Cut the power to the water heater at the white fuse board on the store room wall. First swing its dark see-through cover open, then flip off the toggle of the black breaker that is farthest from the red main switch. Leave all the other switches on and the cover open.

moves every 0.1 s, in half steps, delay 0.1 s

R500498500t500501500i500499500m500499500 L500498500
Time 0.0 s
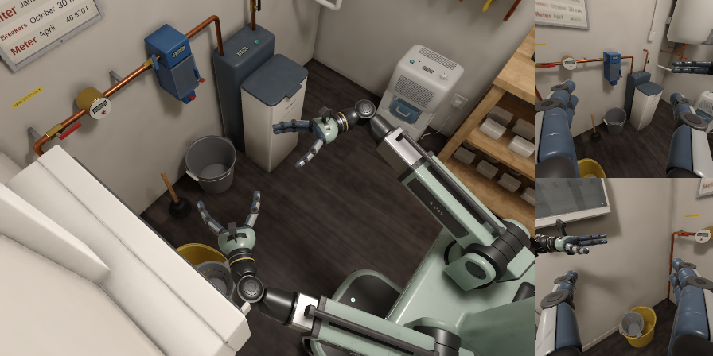C562 R517717391410509458460515590126t500425646i512574647m488574647e588714398 L477716346477514596597497524126t500575645i512426647m488426647e515712279

R499492490t500512500i500488500m500488500
R497484473501498502500
R493472450501496502500t500511499i500489499m500489499
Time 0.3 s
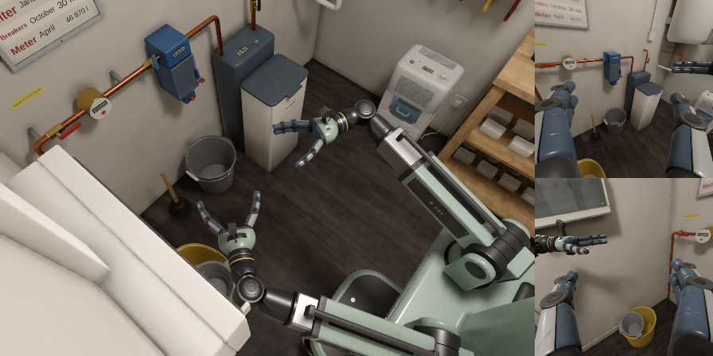C562 R517716391410509458460515590125t500428646i512570647m488570647e588714397 L477716346477514596597497524126t500575645i512426647m488426647e515712279

R490462429501492502500t500507499i500490499m500490499
R487452411503490503500t500506500i500489500m500489500
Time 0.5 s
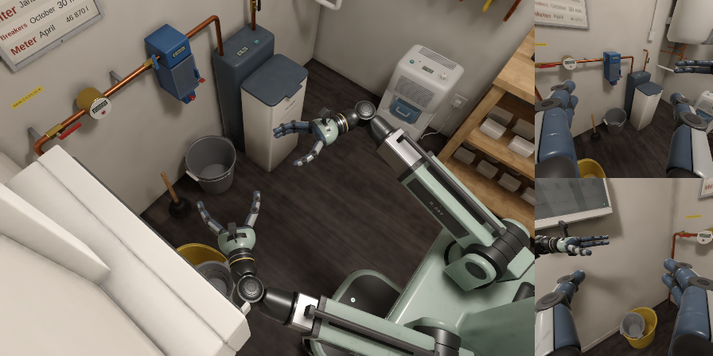C562 R517715388410508457459514590107t500437646i512561647m488561647e588713395 L477716346477514596597497524126t500575645i512426647m488426647e515712279

R486446397503490503500t500506500i500488500m500488500
R484440385502488506500t500506500i500488500m500488500
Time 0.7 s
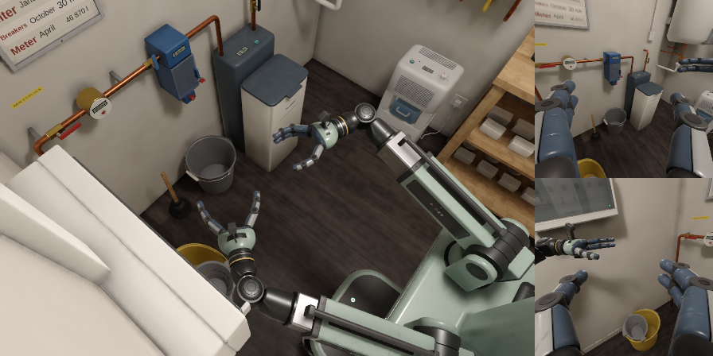C562 R516711382411508455457514589097t500441645i512555646m488555646e587711391 L477716346477514596597497524126t500575645i512426647m488426647e515712279

R483436376502486506500t500507500i500488500m500488500
R481432371502486506500t500508500i500488500m500488500
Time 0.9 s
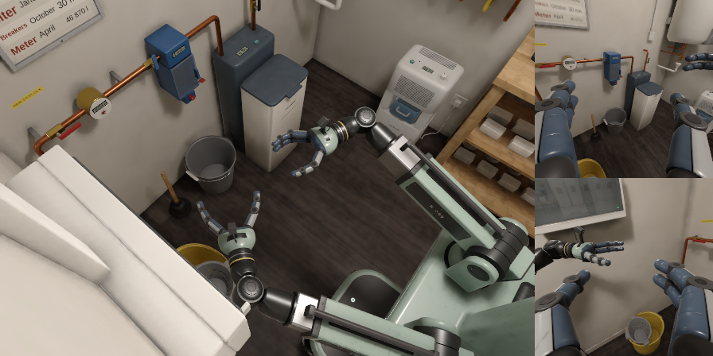C562 R515707373412508453454512588086t500445646i512548647m488548647e586707384 L477716346477514596597497524126t500575645i512426647m488426647e515712279

R481430369502486506500t500509500i500488500m500488500
R482430366502484506500t500509500i500488500m500488500
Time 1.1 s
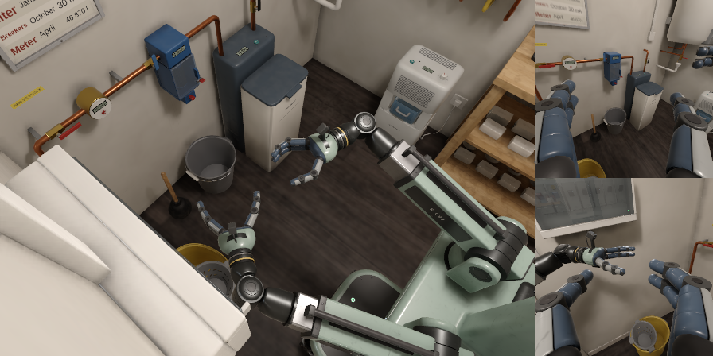C562 R513702363414507450451511586075t500449646i512541647m488541647e584704378 L477716346477514596597497524126t500575645i512426647m488426647e515712280

R482430366503484508500t500509500i500488500m500488500
R483430368503484508500t500509500i500488500m500488500
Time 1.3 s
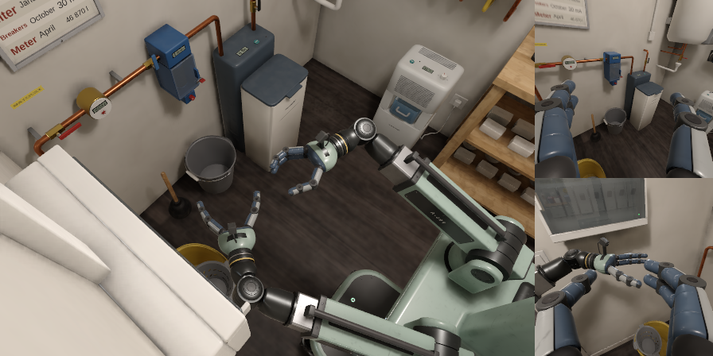C562 R512697353416506446447510584063t500454646i512534647m488534647e582700371 L477716346477514596597497524126t500575645i512426647m488426647e515712280

R483430368503484508500t500511500i500488500m500488500
R483430368503484508500t500512500i500495500m500495500
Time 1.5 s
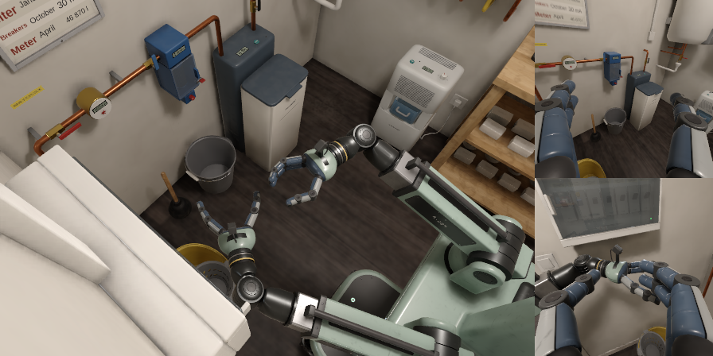C562 R510691342418505443443508582050t500460646i512527647m488527647e580697364 L477716346477514596597497524126t500575645i512426647m488426647e515712280

R482430366503484508500t500512500i500495500m500495500
R482428366501484508500t500512500
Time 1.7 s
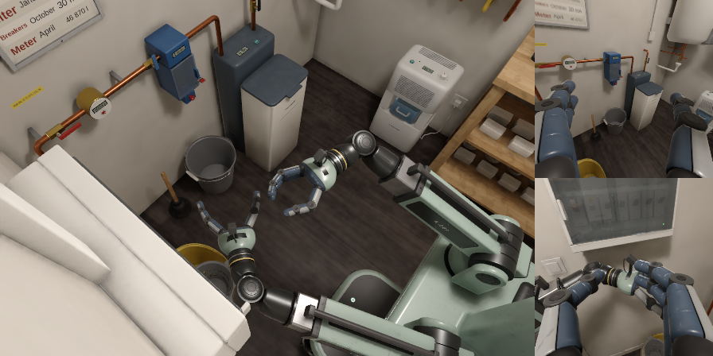C562 R509686332420504440440506580038t500467646i512521647m488521647e578693358 L477716346477514596597497524126t500575645i512426647m488426647e515712280

R483430368500484506500t500503499i500496499m500496499
R481430371500484506500t500509497i500491497m500491497
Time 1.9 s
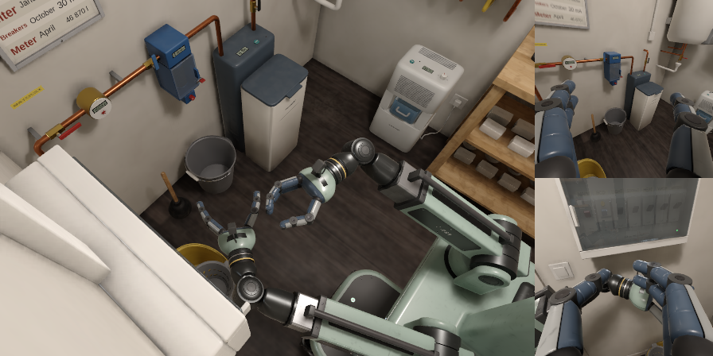C562 R507680321423503436437504577029t500474646i512520647m488520647e575689351 L477716346477514596597497524126t500575645i512426647m488426647e515712280

R483432374500486506500t500504499i500498499m500498499
R484436383502488506500t500510498i500495499m500495499
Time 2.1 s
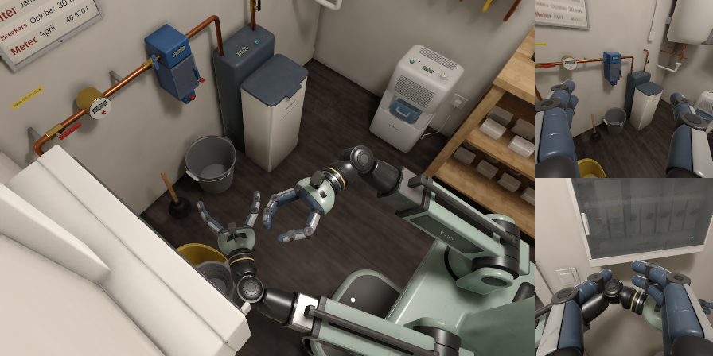C562 R506675311426502433433503574024t500476645i512517646m488517646e572685345 L477716346477514596597497524126t500575645i512426647m488426647e515712280

R487442392502490506500t500500502i500505502m500505502
R488450407501490504500t500501500i500500501m500500501
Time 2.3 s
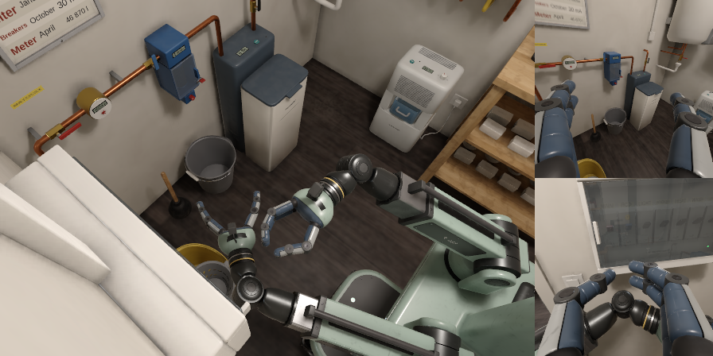C562 R504670301428501431431502572017t500481644i512515645m488515645e569681338 L477716346477514596597497524126t500575645i512426647m488426647e515712280

R489458423499492504500t500497501i500505501m500505501
R493470445t500498501
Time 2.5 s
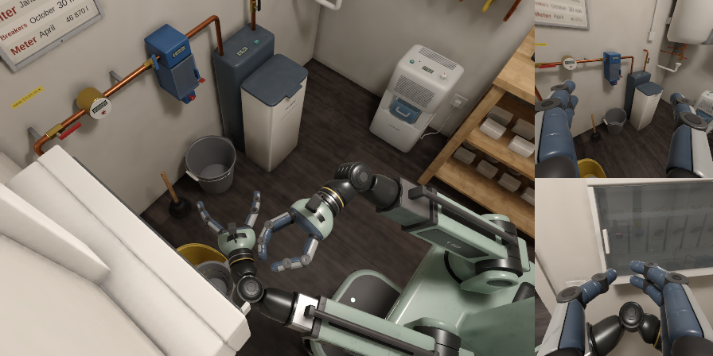C562 R503666293430501429429501570018t500481645i512516646m488516646e567678333 L477716346477514596597497524126t500575645i512426647m488426647e515712280

R497482469
Ri500501500m500501500
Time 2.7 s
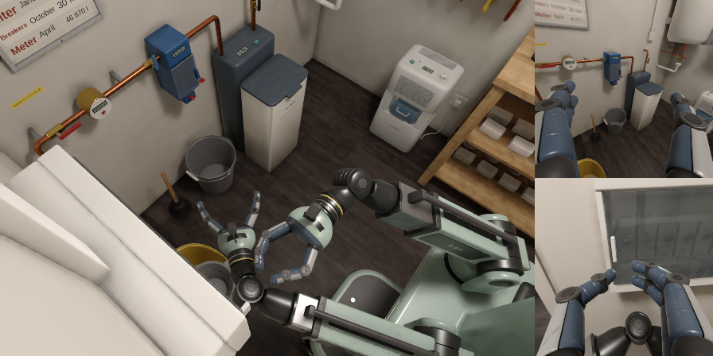C562 R502663287431500427427500569021t500480645i512519646m488519646e565675329 L477716346477514596597497524126t500575645i512426647m488426647e515712279

hold
hold
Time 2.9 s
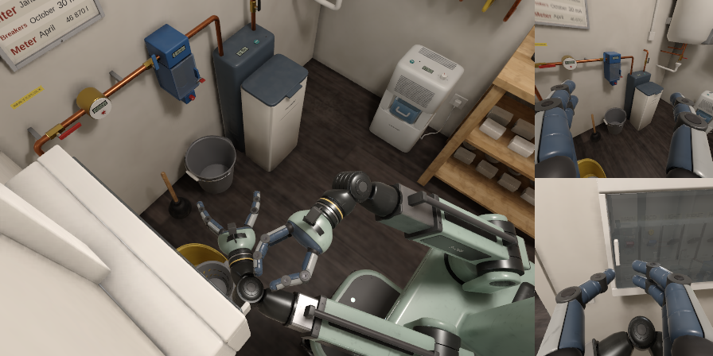C562 R502662286431500427427500569023t500479646i512519646m488519646e565675328 L477716346477514596597497524126t500575645i512426647m488426647e515712279

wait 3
R501498502
hold
hold
R493488479
R483480457
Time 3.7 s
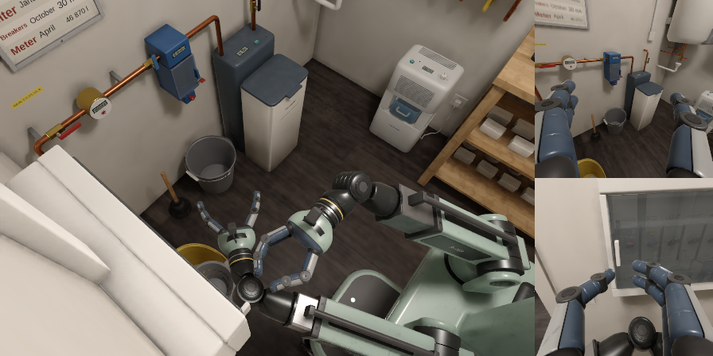C562 R502662286431500427427500569023t500479646i512519646m488519646e565675328 L477716346477514596597497524126t500575645i512426647m488426647e515712279

R470476439
R460480436t500506500i500496500m500496500
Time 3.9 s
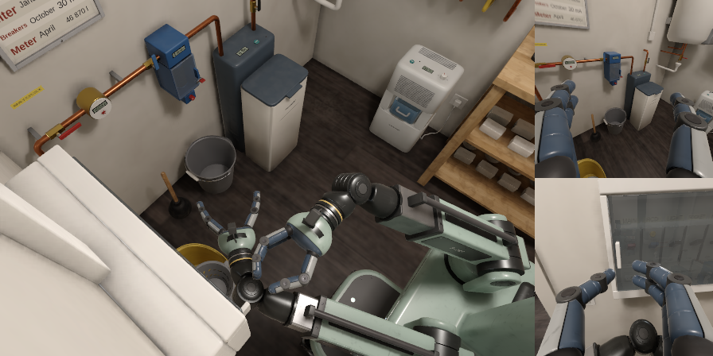C562 R501661284432500427427500568023t500479646i512519646m488519646e564674326 L477716346477514596597497524126t500575645i512426647m488426647e515712279

R461488446
R468494458t500506500i500496500m500496500
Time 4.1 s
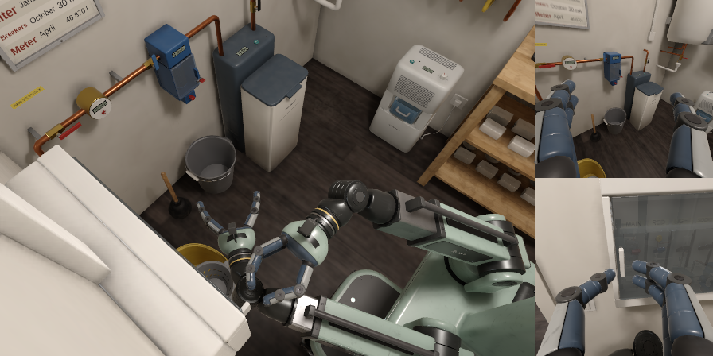C562 R498659278432500427427500568021t500480646i512519646m488519646e561672322 L477716346477514596597497524126t500575645i512426647m488426647e515712279

R480496475t500506500i500495500m500495500
Rt500506500
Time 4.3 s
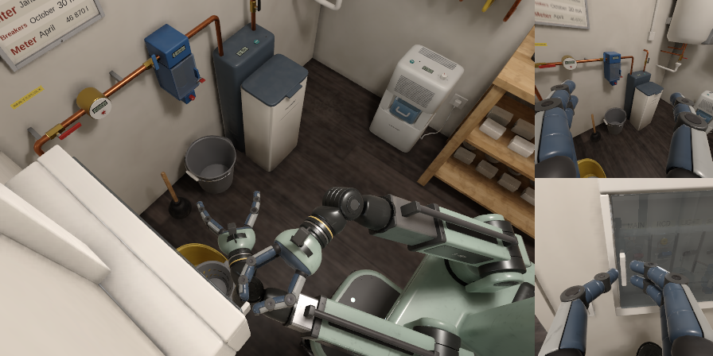C562 R495659275432500427427500568014t500485646i512516646m488516646e559672319 L477716346477514596597497524126t500575645i512426647m488426647e515712280

Rt500506500i500495500m500495500
Rt500501500i500495500m500495500
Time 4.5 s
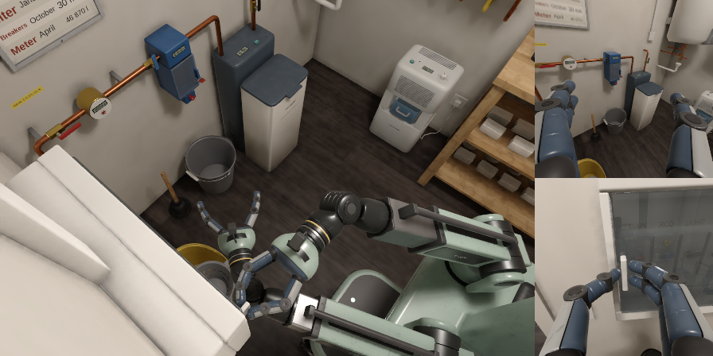C562 R494659273431500427427500569008t500488646i512513646m488513646e558671318 L477716346477514596597497524126t500575645i512426647m488426647e515712280

Ri500498500m500500501
Rt500508496i500496498m500496498
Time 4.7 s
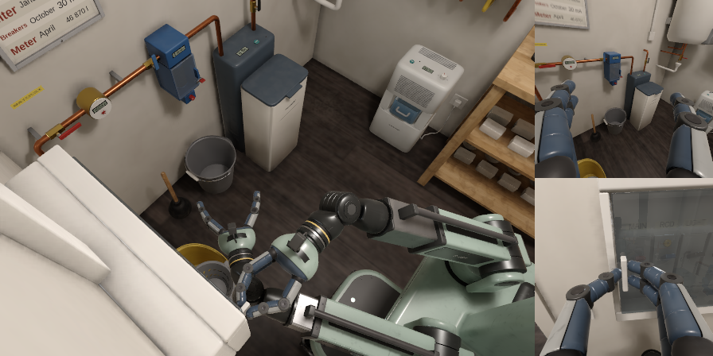C562 R494659273431500427427500569006t500489646i512511647m488511647e558671318 L477716346477514596597497524126t500575645i512426647m488426647e515712280

Rt500515493i500492496m500492496
R500500500t500519490i500488494m500488494
Rt500517491
Rt500517492m500488495
R499500503
hold
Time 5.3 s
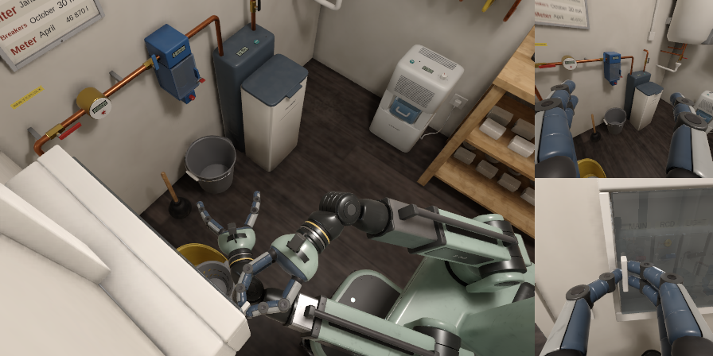C562 R494659273431500427427500569003t500491645i512511646m488511646e557672318 L477716346477514596597497524126t500575645i512426647m488426647e515712279

hold
R507500514500498500500 Lt500488500i500512500m500512500
R516500528500494500500 L498500501
R532500552500490500500 L493504498500496500500t500489500i500511500m500511500
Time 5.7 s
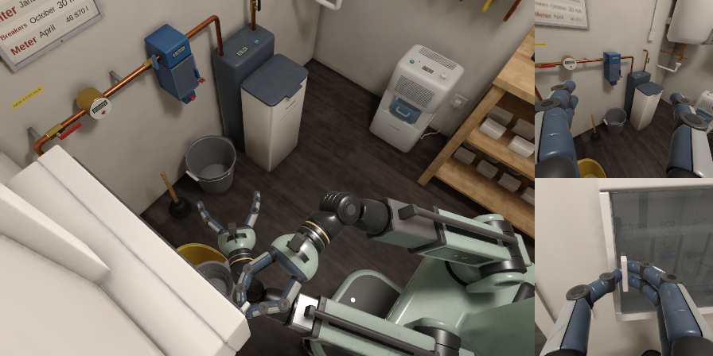C562 R494659273432500427427500568003t500491645i512511646m488511646e557672318 L477716345477514596597497524126t500573646i512429647m488429647e515712279

R544500576500486500500 L487506494500494500500t500493499i500510499m500510499
R553500600500482500500 L477510489499488498500t500494500i500511500m500511500
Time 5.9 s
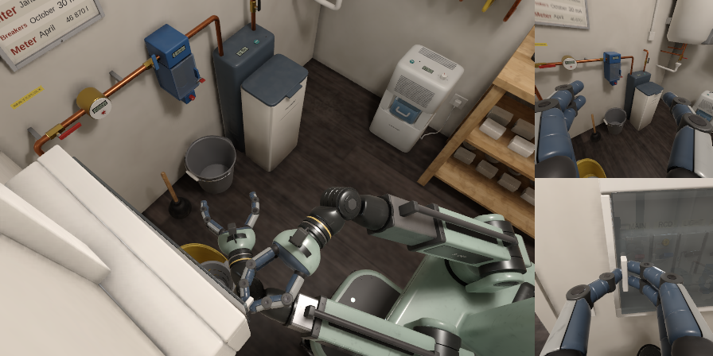C562 R496659276433500425425500567003t500491645i512511646m488511646e558672321 L477716345477514596597497524108t500563646i512438647m488438647e515712279

R557500618500480500500 L471510485501484497500t500494500i500511500m500511500
R555500631500478500500 L465506481501482497500t500494500i500512500m500512500
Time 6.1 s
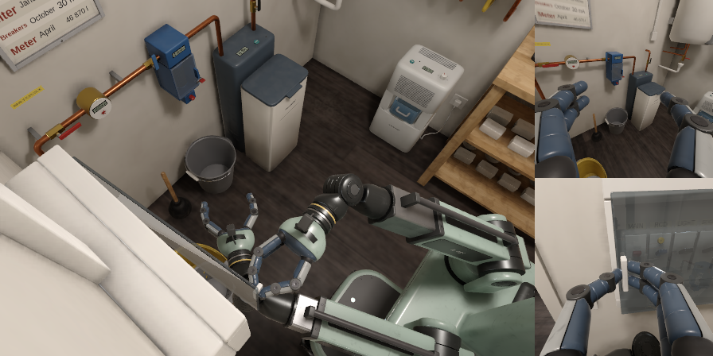C562 R502659284438500422422500562003t500491645i512511646m488511646e561672332 L475717344473514595596497527096t500559646i512446647m488446647e515713279

R550500639500476500500 L462500477501478497500t500493500i500512500m500512500
R543500644500476500500 L459490474499476498500t500492500i500512500m500512500
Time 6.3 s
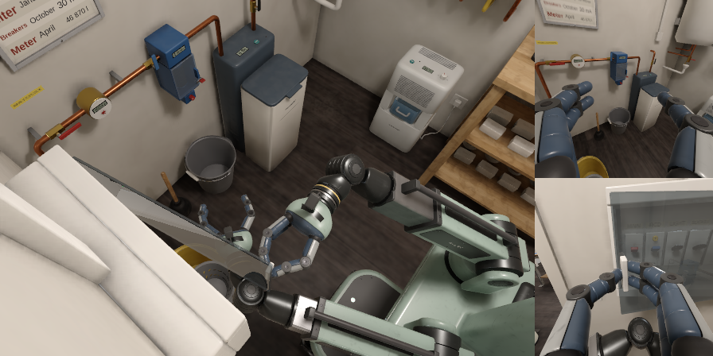C562 R505659291441500419419500559003t500491645i512511646m488511646e562672337 L473717343470513594595496531089t500556646i512451647m488451647e515713279

R534500649500476500500 L461478474499474498500t500491500i500512500m500512500
R526500650500476500500 L465460474497474499500t500491500i500512500m500512500
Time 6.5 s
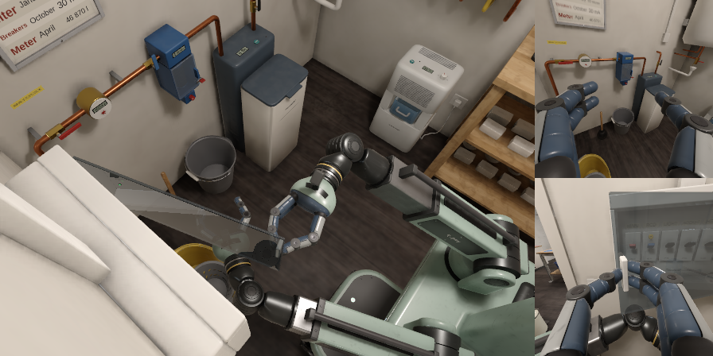C562 R509659302447500415415500553003t500491645i512511646m488511646e562672347 L470717341464514592593495536077t500552646i512458647m488458647e515713278

R518500651500476500500 L472442474497474497500t500491500i500512500m500512500
R508500652500476500500 L480424475495474498500t500491500i500512500m500512500
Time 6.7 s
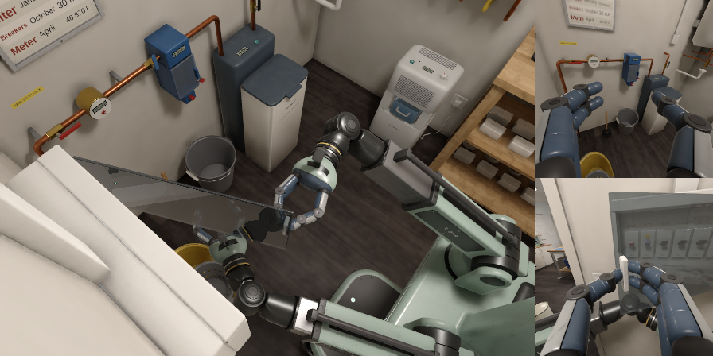C562 R512659313452500412412500548003t500491645i512511646m488511647e561671358 L467715339458514590590495543064t500546646i512465647m488465647e516711277

R499500651500476500500t500515493m500487494 L488408472495474498500t500489500i500512500m500512500
R492500643500478500500 L497394467496476499500t500488500i500512500m500512500
